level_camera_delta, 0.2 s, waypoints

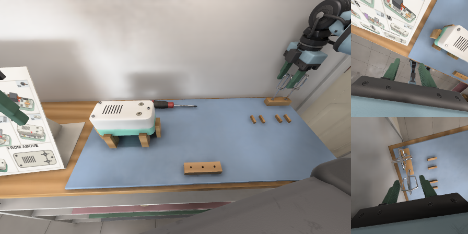R 426 295 455, 0 100 0, 4 0 -100, 52. L -334 199 168, 0 100 0, 97 0 26, 50. Base. Head -15 48. Camera 428, 0 74 67, 100 0 0

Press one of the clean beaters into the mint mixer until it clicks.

R500500500500500500500 L500500500
